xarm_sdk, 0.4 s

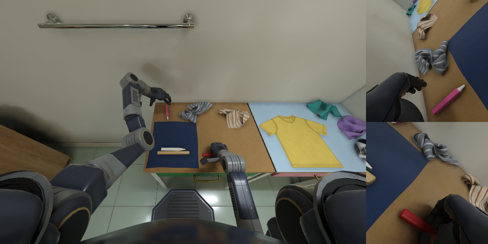R 353 -167 778, 0 0 -100, 100 4 0, 6, tips 18 31 106, 18 59 107, 7 44 73, -10 40 65, -21 39 59. L 648 146 882, 25 3 -97, -14 99 0, 96, tips 15 12 123, 21 -106 124, 4 -106 125, -13 -107 122, -28 -104 102. Base. Head 0 54. Camera 106 0 1447, 58 0 -82, 0 -100 0
right.set_servo_cartesian([353.3, -167.0, 778.0, -179.8, -0.1, 92.1])
right.set_gripper_position(51)
right.move_thumb(17.5, 30.8, 105.7)
right.move_index(18.2, 59.4, 107.4)
right.move_middle(6.7, 43.8, 73.2)
right.move_ring(-10.0, 40.1, 65.0)
right.move_little(-21.2, 39.4, 58.5)
left.set_servo_cartesian([647.9, 145.9, 882.5, -179.9, 14.8, -171.8])
left.set_gripper_position(850)
left.move_thumb(15.0, 12.0, 123.1)
left.move_index(21.1, -105.7, 124.2)
left.move_middle(4.0, -106.2, 125.3)
left.move_ring(-12.5, -106.9, 121.5)
left.move_little(-28.2, -104.4, 102.2)
base.move(0.0, 0.0, 0.0)
head.move(0.1, 54.5)

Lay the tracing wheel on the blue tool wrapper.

right.set_servo_cartesian([353.1, -167.1, 777.5, -179.8, -0.1, 92.1])
right.set_gripper_position(0)
right.move_thumb(18.4, 35.2, 104.6)
right.move_index(19.2, 53.5, 105.4)
right.move_middle(6.7, 43.8, 68.0)
right.move_ring(-10.0, 40.0, 60.9)
right.move_little(-20.5, 39.3, 54.6)
left.set_servo_cartesian([647.9, 145.9, 882.5, -180.0, 14.8, -171.8])
base.move(-0.2, -0.1, 0.0)
head.move(0.0, 54.5)
